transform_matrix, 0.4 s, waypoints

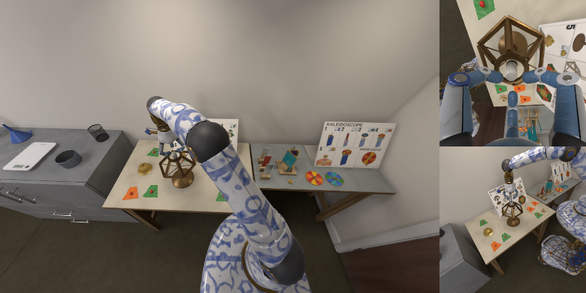R 475 397 271, -1 0 -100, 81 -59 -1, 36, tips 0 -26 133, 23 13 133, -22 13 132. Base. Camera 18 154 833, 66 2 -75, 3 -100 0
matrix: 0.588 0.809 -0.015 0.475 0.809 -0.588 0.002 0.397 -0.007 -0.013 -1.000 0.271; gripper: 0.036; thumb: 0.000 -0.026 0.133; index: 0.023 0.013 0.133; middle: -0.022 0.013 0.132
base: 0.000 0.000 0.000

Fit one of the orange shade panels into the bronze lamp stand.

matrix: 0.718 0.696 -0.020 0.469 0.696 -0.717 0.027 0.350 0.005 -0.033 -0.999 0.269; gripper: 0.033; thumb: 0.000 -0.024 0.133; index: 0.021 0.012 0.133; middle: -0.020 0.012 0.132
base: 0.000 -0.001 0.000
